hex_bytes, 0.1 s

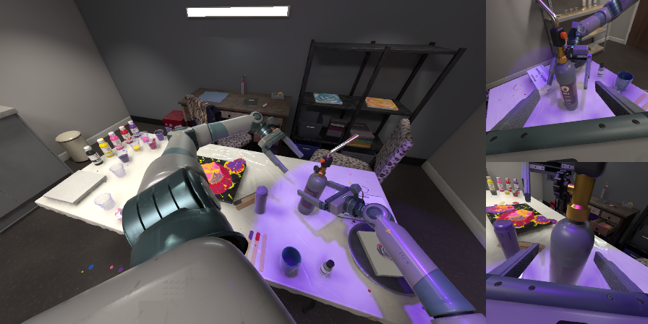R 309 572 481, -45 39 81, 87 0 49, 128. L 223 485 553, 65 47 -60, -68 0 -74, 128. Camera 738, 0 66 75, 100 0 0

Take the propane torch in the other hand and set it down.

7EE802724800800800006800800800800800800008
